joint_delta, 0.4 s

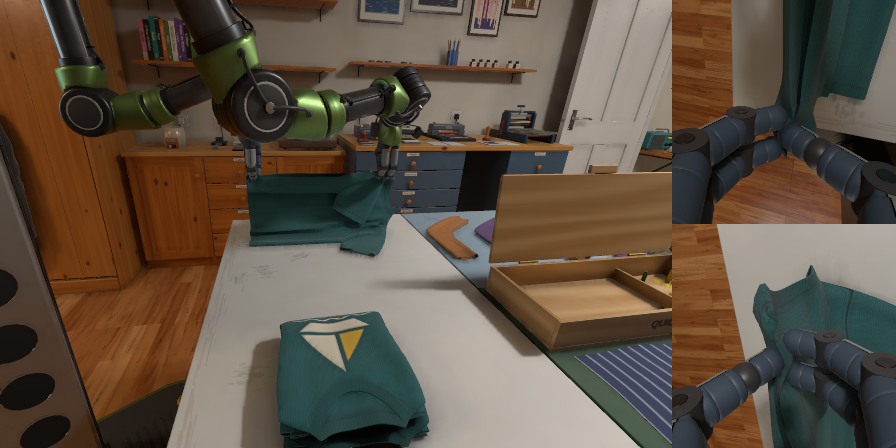R joints 7 19 82 48 -76 115, 643 -174 164, 12 20 -97, -53 -82 -24, 0, tips 0 -8 142, 12 8 144, -12 7 144. L joints -35 -2 114 28 -109 102, 366 5 164, 12 20 -97, -53 -82 -24, 0, tips 0 6 142, 12 -7 144, -12 -7 144. Torso joints 738. Base. Camera -39 -719 362, 64 67 -37, 73 -68 3

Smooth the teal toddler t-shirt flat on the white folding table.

R501496500504507491500t500517490i500486493m500488494 L499499497498504499500t500483491i500515493m500514493
